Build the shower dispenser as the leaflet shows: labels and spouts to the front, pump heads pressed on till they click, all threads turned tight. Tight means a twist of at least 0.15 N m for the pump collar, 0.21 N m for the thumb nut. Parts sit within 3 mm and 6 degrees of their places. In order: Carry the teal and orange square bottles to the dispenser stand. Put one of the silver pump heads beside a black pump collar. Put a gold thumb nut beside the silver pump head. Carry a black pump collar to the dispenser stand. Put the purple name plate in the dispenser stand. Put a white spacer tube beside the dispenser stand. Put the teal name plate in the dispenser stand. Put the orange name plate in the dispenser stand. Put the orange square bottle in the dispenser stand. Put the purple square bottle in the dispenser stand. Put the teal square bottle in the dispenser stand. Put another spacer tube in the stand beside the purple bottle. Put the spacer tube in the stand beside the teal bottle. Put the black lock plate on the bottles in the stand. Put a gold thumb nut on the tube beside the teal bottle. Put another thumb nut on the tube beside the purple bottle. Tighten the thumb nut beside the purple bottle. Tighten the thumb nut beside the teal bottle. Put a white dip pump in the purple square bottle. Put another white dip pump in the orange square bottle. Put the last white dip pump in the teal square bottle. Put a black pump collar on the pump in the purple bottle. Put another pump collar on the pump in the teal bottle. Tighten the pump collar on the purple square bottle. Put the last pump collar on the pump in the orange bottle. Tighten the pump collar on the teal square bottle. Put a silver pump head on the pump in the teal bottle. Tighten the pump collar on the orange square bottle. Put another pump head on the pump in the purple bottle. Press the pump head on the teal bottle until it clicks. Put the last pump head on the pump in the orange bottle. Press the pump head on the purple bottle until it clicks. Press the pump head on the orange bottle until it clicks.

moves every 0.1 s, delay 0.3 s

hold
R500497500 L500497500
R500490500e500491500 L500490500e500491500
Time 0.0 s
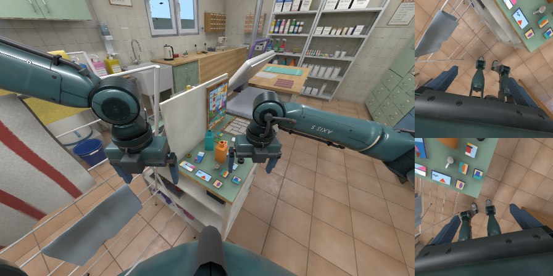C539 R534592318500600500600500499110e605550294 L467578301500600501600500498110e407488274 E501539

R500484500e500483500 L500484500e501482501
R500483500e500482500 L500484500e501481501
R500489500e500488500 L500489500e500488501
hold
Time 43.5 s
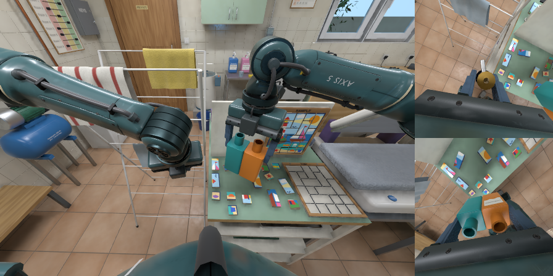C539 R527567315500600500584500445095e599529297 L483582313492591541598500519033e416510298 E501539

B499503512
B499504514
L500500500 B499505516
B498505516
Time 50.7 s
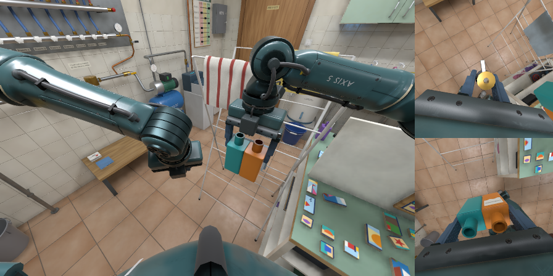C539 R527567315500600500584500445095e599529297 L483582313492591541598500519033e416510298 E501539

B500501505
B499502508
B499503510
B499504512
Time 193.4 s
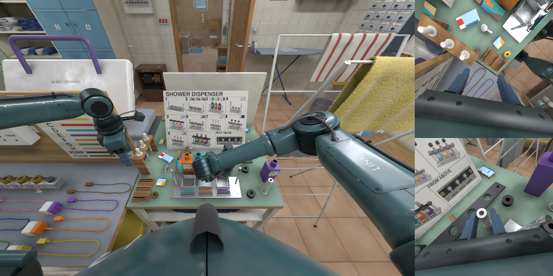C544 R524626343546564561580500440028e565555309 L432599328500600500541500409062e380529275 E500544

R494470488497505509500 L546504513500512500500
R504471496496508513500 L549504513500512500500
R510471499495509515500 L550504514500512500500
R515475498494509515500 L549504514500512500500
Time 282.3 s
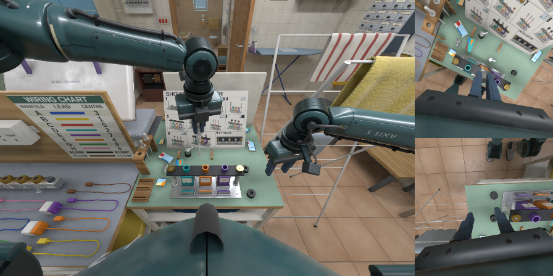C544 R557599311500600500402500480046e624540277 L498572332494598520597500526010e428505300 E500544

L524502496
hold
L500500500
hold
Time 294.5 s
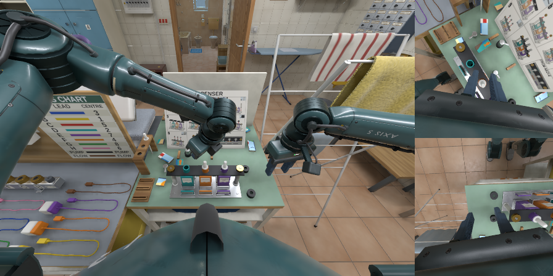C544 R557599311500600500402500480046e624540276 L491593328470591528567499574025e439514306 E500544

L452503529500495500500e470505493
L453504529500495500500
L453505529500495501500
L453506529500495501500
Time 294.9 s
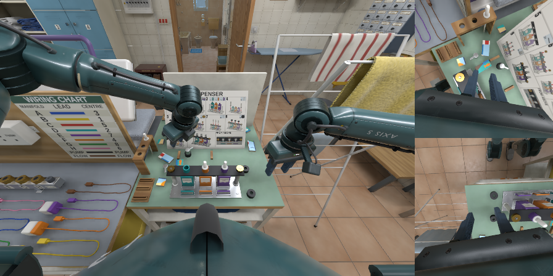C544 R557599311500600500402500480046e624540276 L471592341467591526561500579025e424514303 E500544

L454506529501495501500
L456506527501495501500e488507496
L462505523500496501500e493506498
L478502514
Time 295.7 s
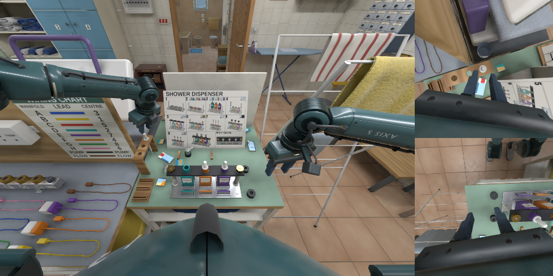C544 R557599311500600500402500480046e624540276 L434597364463591521550501587025e409521299 E500544

hold
L498510502e499509502
L495521503e498518504
L491528505e498521504
L490528506
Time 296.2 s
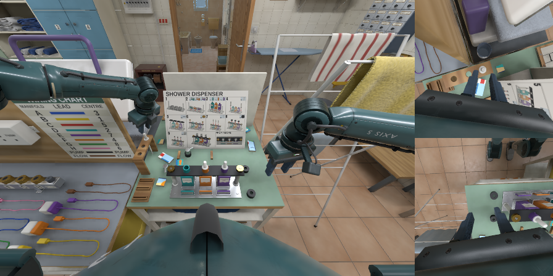C544 R557599311500600500402500480046e624540276 L434596364463591521550500587025e408521299 E500544

L493517504
hold
L500500500
L500500499500500500482
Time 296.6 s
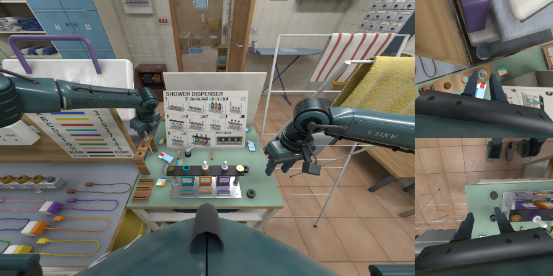C544 R557599311500600500402500480046e624540276 L431607366463591521549500587025e408529300 E500544

hold
L500500500
hold
hold
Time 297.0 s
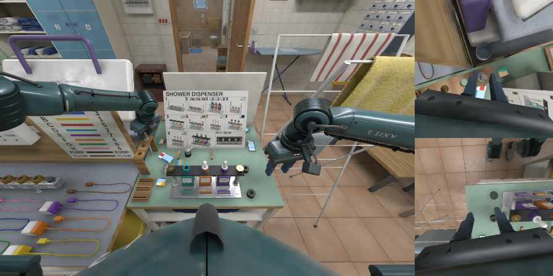C544 R557599311500600500402500480046e624540276 L431608366463591521550500587022e408529300 E500544

hold
R496510500500495500500 L500484500500500500497
R492520501500489500500 L500468500500500500497
R491526501500486500500 L500458501500500500497
R490528501500484500500 L500456501e498480494
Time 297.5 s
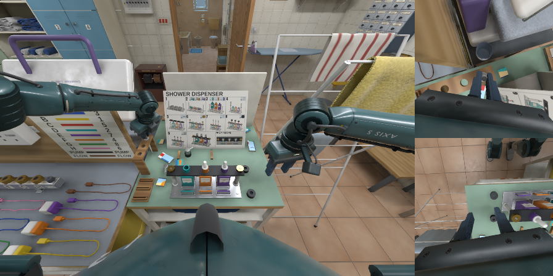C544 R557599311500600500402500480046e624540276 L431608366463591521550500587011e408529300 E500544

R489529501500484500500 L500454501e500478494
R489528501501484501500 L502456499e501479494
R489528501501484500500 L511460491e502480494
R490528501500485500500 L522467482
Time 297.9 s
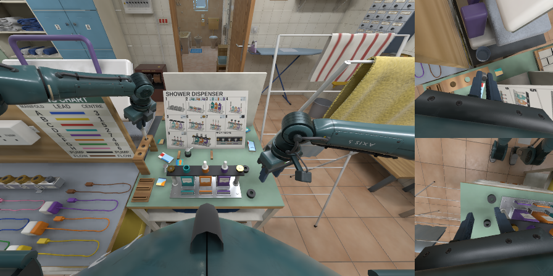C544 R553610311500600500408500461046e621544280 L431592366463591521550500587011e406522298 E500544

R490526501500486500500 L531478475
R492521501500484500500 L538488469
R495512500500470500500e495499506 L541495466
R498504500500455501500e497493504 L541498466
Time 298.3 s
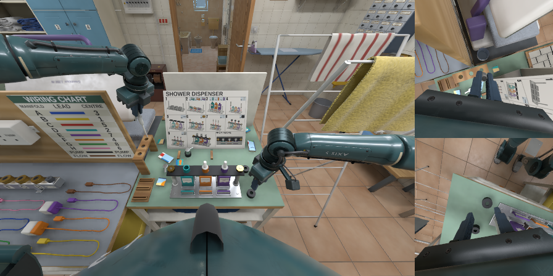C544 R548622312500600500420500440046e617549285 L435574362463591522550500587011e406513295 E500544

R500500500500448500500 L542500466
R500500500500450500500 L542502466e521491506
R500500500500469500500 L541503466e524491506
R500499500500489500500 L540504466e526493506
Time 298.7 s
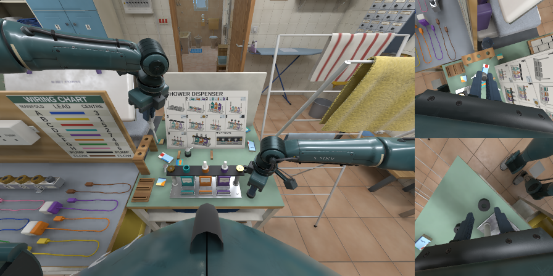C544 R546628312500600500454500411046e614550288 L452571348463590522550500587011e411509296 E500544

R500499500 L538504468500500499500e528496507
L533504473e525496506
L520503484
hold
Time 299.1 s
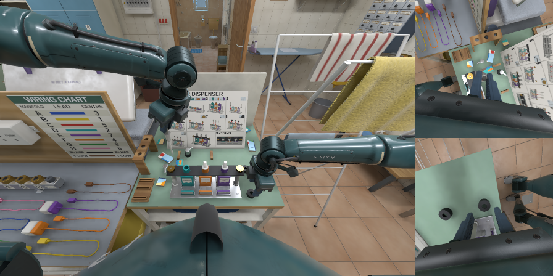C544 R546628312500600500500500400046e614549288 L470572333463590521550500587011e421505298 E500544

L500500500
hold
R500503500 L500501500
R501516500 L502506497500500499500
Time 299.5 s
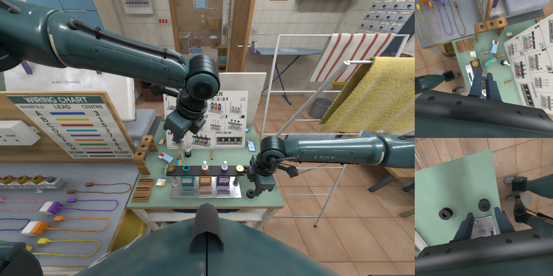C544 R546628312500600500500500400046e613549288 L479574325463590522550500587011e428504300 E500544

R501530500 L504511495499500498500
R501532500 L503511497
R501525500 L501511499
R500514500 L500523499
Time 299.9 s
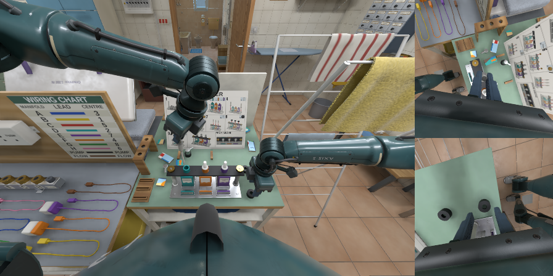C544 R546631312500600500500500400046e613550288 L480575325464591521550499587011e428505300 E500544

R500504500501500500478 L500538499
L500546500
L500547500e508523510
L500541500e508520508
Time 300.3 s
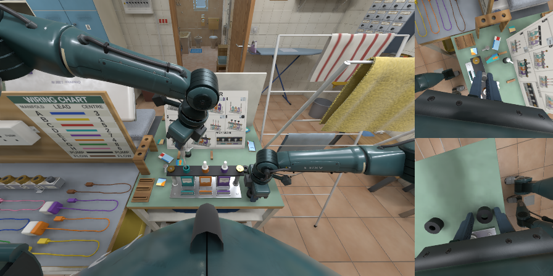C544 R546642312500600500500500400046e611556289 L481582324465591520550499587011e429508302 E500544

L500533499e506517506
L500519499
L500506500
hold
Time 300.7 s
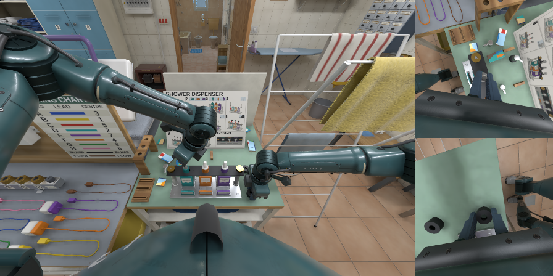C544 R546642312500600501500501400033e611556289 L481601324465591520550500587011e433518307 E500544

R500501500
L499503500500500499511
hold
L499502501499500500500
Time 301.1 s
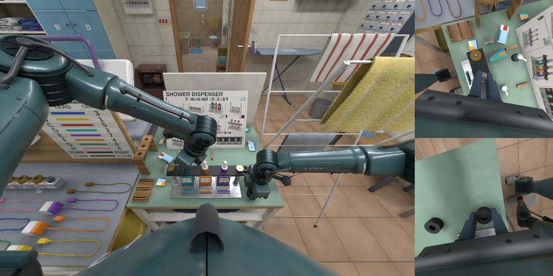C544 R546642312500600501500501400032e611556289 L481605324465591521550499587011e434521308 E500544

hold
R500500500 L501497499
R500497500 L505488497
R500493500500499500500 L508478498500501500515
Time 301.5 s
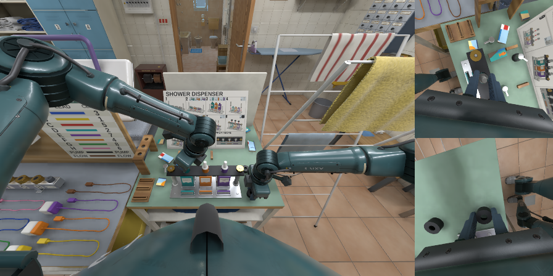C544 R546642312500600500500500400032e612556289 L481606324465592520550499587022e433521307 E500544

R500483501500493500500 L505477508497506498500
R499475501500486500500 L499483520493512497500
R498470501499483500500e503481501 L494495530491515496500
R498469501499483500500e501480502 L494505534491516496500
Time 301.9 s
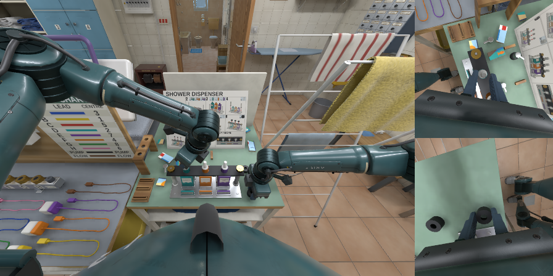C544 R546640311500600500502500400032e612555289 L483600323466592521551500586030e434519307 E500544

R498469501500483500500 L495511535491516496500
R497470501500482500500 L495514534492516496500
R496470502500482500500 L495517533493517495500
R494470503500482500500 L494518532493517495500e499518503
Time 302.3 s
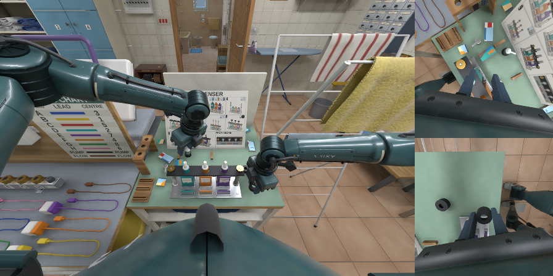C544 R546626312500600500527500404032e613548289 L481598337476596515569507572037e428520306 E500544

R493470504499483500500 L495520531494517495500e502518503
R491471505499483500500 L496522530494517494500
R489472506500483500500 L496524529494518494500
R487474508500482500500 L497526526495517494500
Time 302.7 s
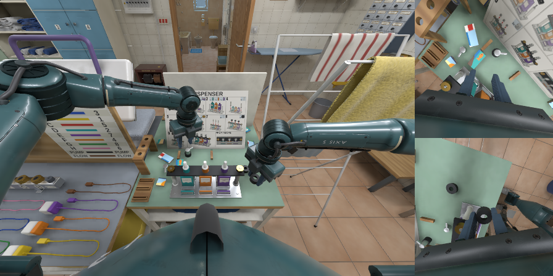C544 R544613313500600500552500415032e614541289 L479606351485599508585508552037e426528308 E500544

R484477510500482500500 L498527519496516494500
R481479512500483500500 L499526513497517495500
R478484513500483500500 L499516507498528497500
R476489514500482500500 L500505502499540499500e501503499
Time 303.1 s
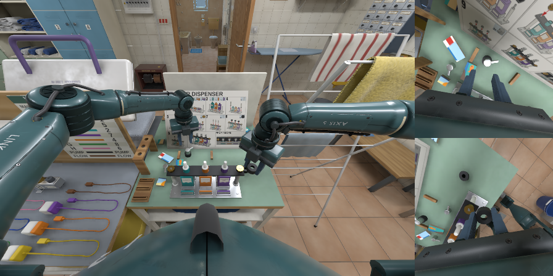C544 R539601316500600500573500431032e610536292 L477616363496600502596503528037e429539309 E500544

R475495515500482500500 L500500500500545500500e500499500
R475499516501483500500 L500499500500546500500
R476502515501485500500 L500500500500547500500
R479503512500487501500 L500500500500544500500
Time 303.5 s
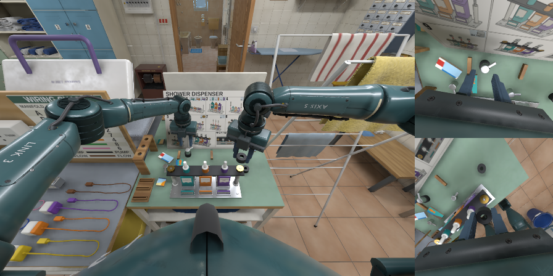C544 R529595322500600499588500453032e602533298 L477622366500600500598500481037e432546309 E500544

R488502507500492501500 L500500500500527500500e500498500
hold
R500500500 L501499500500501500500
R500500500500500500500
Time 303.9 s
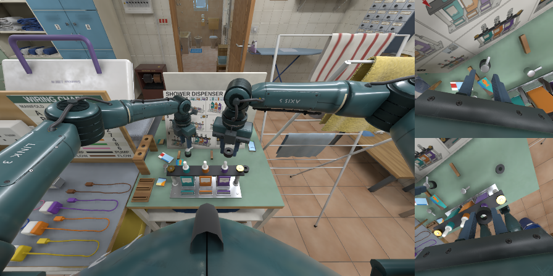C544 R519596328500600499596500473032e591533304 L477622366500600500567500426037e431547309 E500544

R500501498 L500503500
R498507491 L503515500
R497513484e500501500 L505527500
R498513488 L504531500
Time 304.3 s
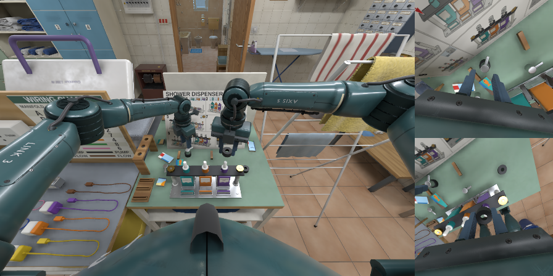C544 R519596328500600500597500474032e590533304 L477622366500600500565500424037e431546309 E500544

R499510496 L501528500
R500511499 L500517500
R500513500 L500506500500500500477
R500512500
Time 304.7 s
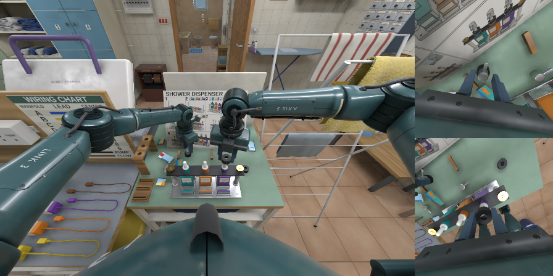C544 R518600323500600500597500474032e590534304 L479633366500600500565500424037e435552309 E500544

R500511500
R500515500
R501518500
R501513500
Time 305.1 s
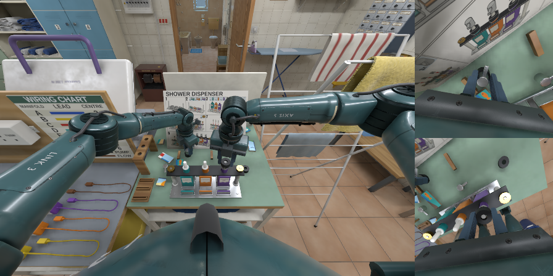C544 R518605323500600500597500474032e590537305 L479636366500600500565500424024e437555309 E500544

hold
hold
hold
hold
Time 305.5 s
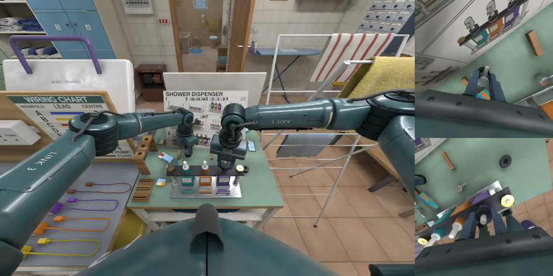C544 R518610324499600500597501474032e590540305 L479636366500600500565500424023e437555309 E500544

R500506500499522499500 L500497500
R500506500499545499500 L501494500500501500500
R500503500500553500500 L504491498500507500500
R500503500500553500500 L509491495499514500500
R499503500500553500500 L513496492499517500500
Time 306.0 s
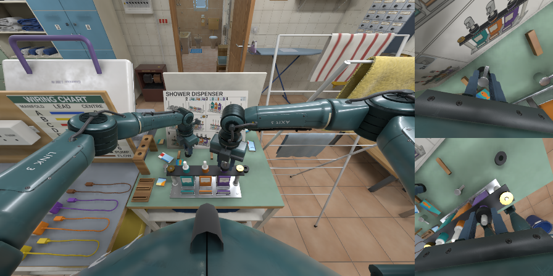C544 R518610323500600500589500454032e590540305 L479635366500600500565500424023e436555309 E500544

R499503500500554500500e499500500 L515501490500518500500e504497501
R499502500500554500500 L515504489500518500500e505498501
R500502501500554501500 L515505490500518500500e506501501
R499502501500554501500 L514506491500517500500e505503500
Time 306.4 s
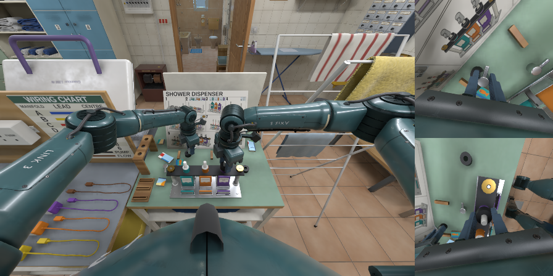C544 R518610323500600500529500404032e590541305 L483632363500600500548500412023e436553309 E500544

R499502501500554501500 L512507492499514499500e504503499
R499502501500554500500 L507514495499508499500
R499502501500554500500 L502520499500503500500
R499502502500553501500 L500514500
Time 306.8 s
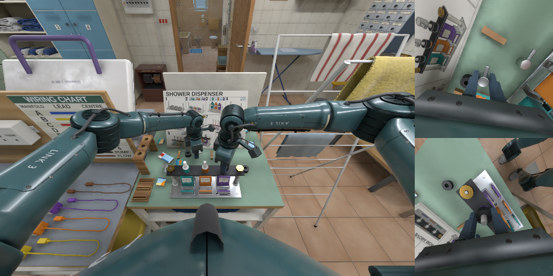C544 R518610323500600500451500413032e590541305 L489634359500600500523500403023e438553310 E500544

R499502502500554501500
R499502502500554501500e500500500
R500502502501554501500
R500502502501554501500
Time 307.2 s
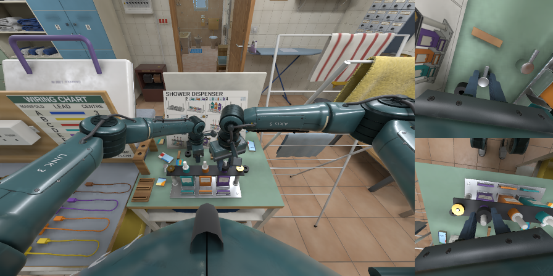C544 R517611323500600500403500474032e590542305 L490640358500600500518500402023e441557309 E500544

R500502502500554501500
R500502502500554501500
R500501502501554500500
R501501502501554500500
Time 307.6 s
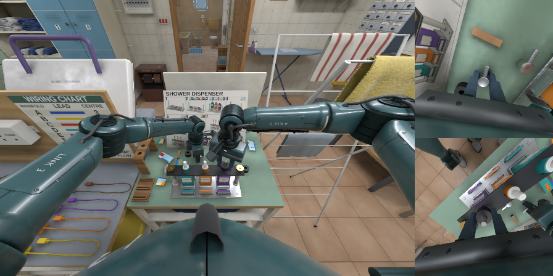C544 R517610323500600500410501543032e590542305 L490640358500600500518500402023e441557309 E500544

R501501502501550501500
R501501502501532501500
hold
hold
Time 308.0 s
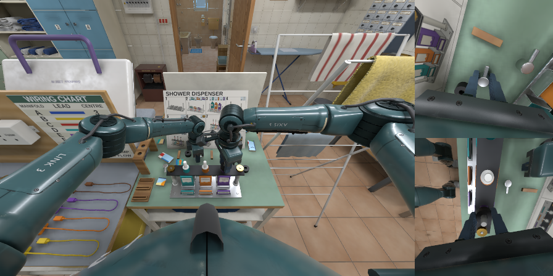C544 R517610323500600499477501597032e590544305 L490640358500600500518500402023e441557309 E500544

hold
R501501502501500500510 L500501500500500500510
hold
hold
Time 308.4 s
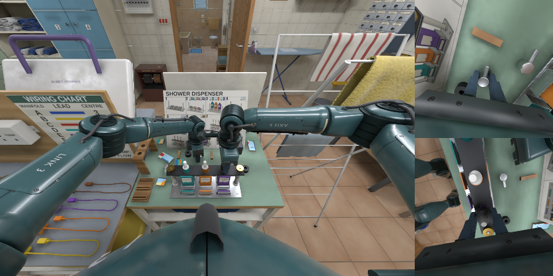C544 R517610323500600499496501600032e590545305 L490640358500600500518500402023e441557309 E500544

hold
R500499500500488500500 L500494500
R500500500500466500500e498494501 L500483501
R500500500500450500500 L500477501500495500513
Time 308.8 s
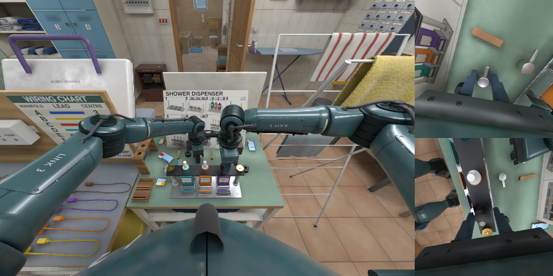C544 R518611323500600500496500600042e590545304 L490640358500600500518500402033e441557309 E500544

R499499500500445500500 L499480501500488500500
R499499500500445500500 L498483501500482500500
R500500501500445500500 L496484502500480500500
R500500500501445500500 L493486505500480500500
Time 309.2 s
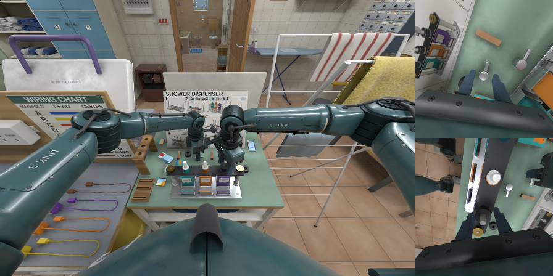C544 R518611323500600500445500583042e590544305 L490633358500600500524500403042e439553309 E500544

R500500500501445500500 L490489506500481500500e494491500
R500500500500444500500 L487492507500481500500e495493501
R500500500500444500500 L486496508500481500500e495496500
R500500500500445500500 L485499508500481500500
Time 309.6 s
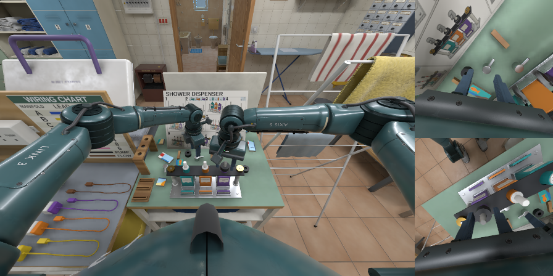C544 R517611323500600500403500526042e590543305 L488627359500600500548500412046e436550310 E500544

R500500500500445500500 L485501509500480500500
R500500500500445500500e501495500 L486503508500481500500
R500500499500444500500 L487504507500483500500
R499499500500444500500 L490503506500488500500
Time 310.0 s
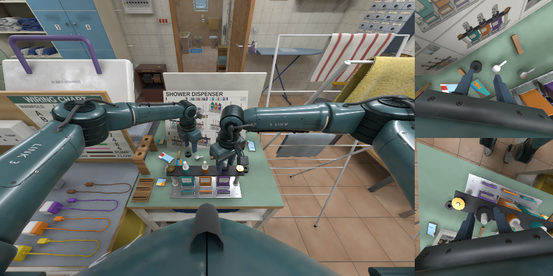C544 R518611323500600500422500437042e590543305 L482625363500600500574500432046e434548310 E500544

R500499500500445500500 L496502503500494500500
R500500500500445500500
R500500500500444500500
R500500500500445500500
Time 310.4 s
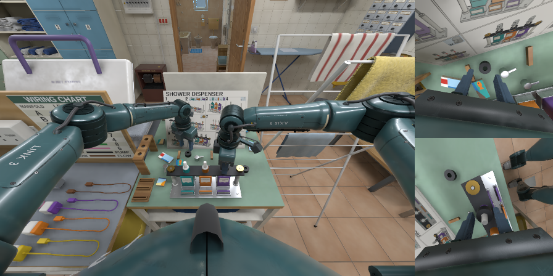C544 R517611323500600500494500400042e590541305 L477626366501600500587499450046e432549309 E500544

R500500500500445500500e500496501
R500500500500444500500
R500500500500444500500
R500499500500445500500
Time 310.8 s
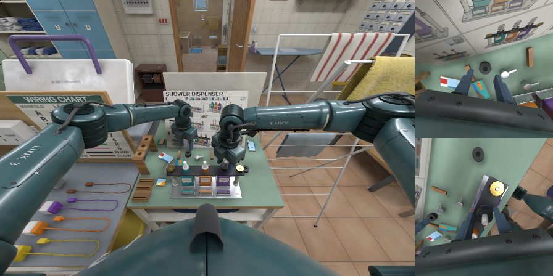C544 R517611323500600500570500428042e589541305 L477627366500600500587500451046e432549309 E500544

R500499500500445500500
R500500500500444500500e499497500
R500500499500445500500
R500499499500445500500
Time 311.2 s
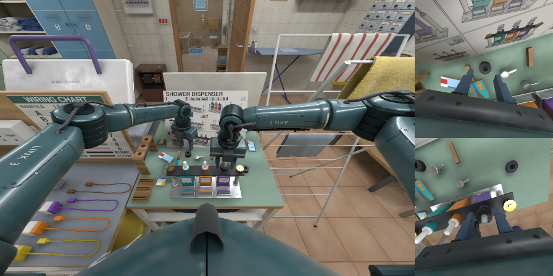C544 R517611323500600500600500493042e589540305 L477627366500600500587500451046e432549309 E500544

R500500500500445500500
R500500500500457500500
R500500500500479500500
hold
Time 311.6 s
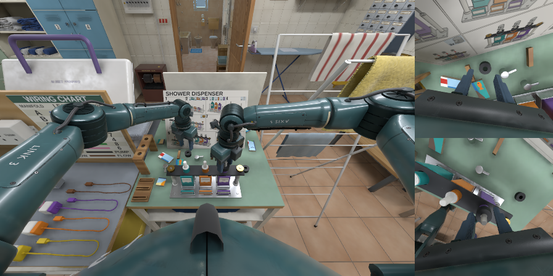C544 R517610323500600500564500577042e589539305 L477626366500600500587500451046e432549309 E500544

hold
R500500500500500500482
hold
hold
hold
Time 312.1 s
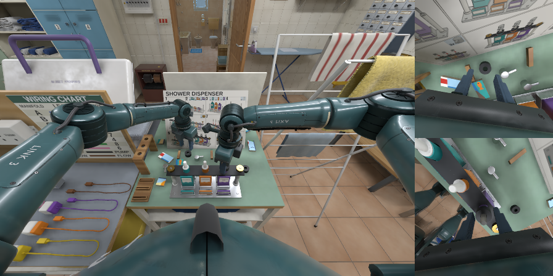C544 R517610323500600500540500592042e589539305 L477626366500600500587500451046e432549309 E500544

hold
hold
R500500500500513500500
R500500500500535500500e500498500
R500500500500550500500
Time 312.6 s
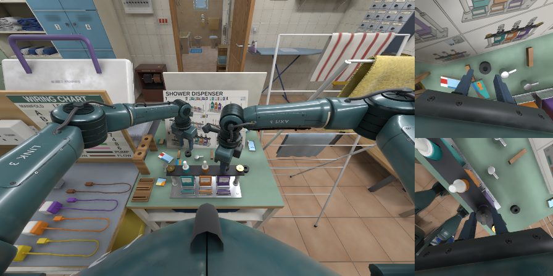C544 R517610323500600500540500592033e589539305 L477626366500600500587500451046e432549309 E500544

R500500500500555500500
R500501500500555500500
R500500500500555501500
R500500501500556501500e501499499
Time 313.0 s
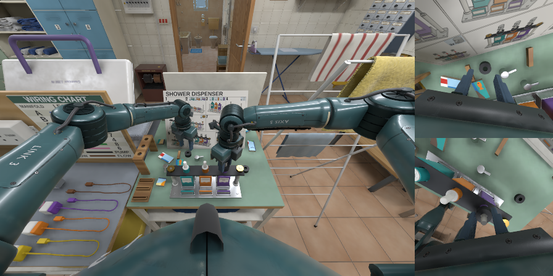C544 R517610323500600500575500566033e589539305 L477626366500600500587500451046e432549309 E500544

R499500501500555501500
R499500500500555500500
R500500500500555500500
R500500500500556501500
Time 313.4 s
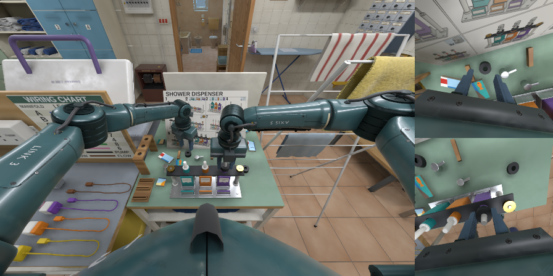C544 R518610323500600500600500499033e589540305 L477627366500600500587500451046e432549309 E500544

R500501500500556501500
R499501500500556500500e501499500
R499500500500556500500
R500500500500555500500
